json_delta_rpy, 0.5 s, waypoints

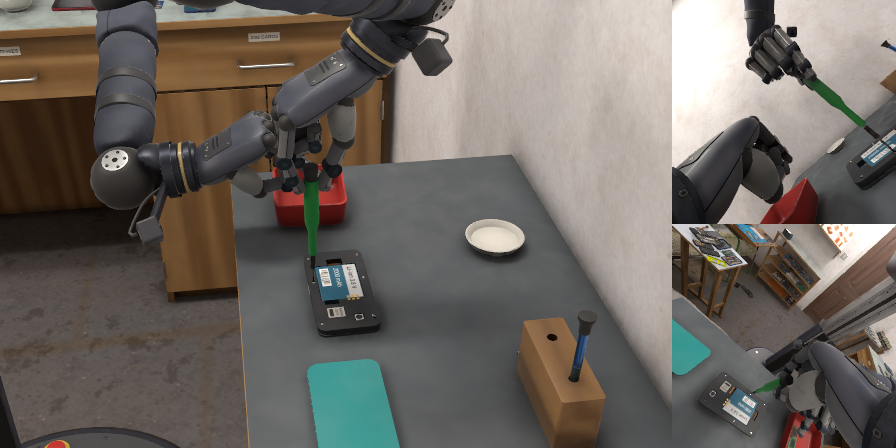R 429 -92 1022, -3 3 -100, -95 -31 2, 1, tips 15 37 124, 16 61 125, 7 45 63, -10 43 56, -22 42 51. L 419 21 961, 83 26 -49, -51 2 -86, 0, tips 21 -44 81, 17 -48 124, 6 -44 74, -10 -40 66, -23 -38 60. Base. Camera 509 -868 1489, -6 83 -56, 100 7 -1

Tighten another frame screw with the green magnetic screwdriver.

{"right": {"position": {"x": 0.0, "y": 0.0, "z": -4.0}, "rotation": {"roll": 0.1, "pitch": 0.1, "yaw": -0.1}, "grip": 0.00, "thumb": {"thumb_x": 3.2, "thumb_y": 18.9, "thumb_z": -7.0}, "index": {"index_x": 2.8, "index_y": -17.3, "index_z": -6.2}, "middle": {"middle_x": 0.0, "middle_y": 0.1, "middle_z": 0.0}, "ring": {"ring_x": -0.2, "ring_y": -0.6, "ring_z": -0.4}, "little": {"little_x": 0.6, "little_y": -0.7, "little_z": 0.6}}, "left": {"position": {"x": 0.2, "y": 0.3, "z": 0.1}, "thumb": {"thumb_x": 0.7, "thumb_y": -0.9, "thumb_z": 0.3}, "index": {"index_x": -0.4, "index_y": 0.2, "index_z": 0.6}, "middle": {"middle_x": -0.1, "middle_y": -0.2, "middle_z": 0.7}, "ring": {"ring_x": 0.3, "ring_y": 0.1, "ring_z": -0.3}, "little": {"little_x": 0.0, "little_y": 0.0, "little_z": -0.1}}, "base": {"forward": 0.2, "left": -0.1, "turn_left": 0.0}}
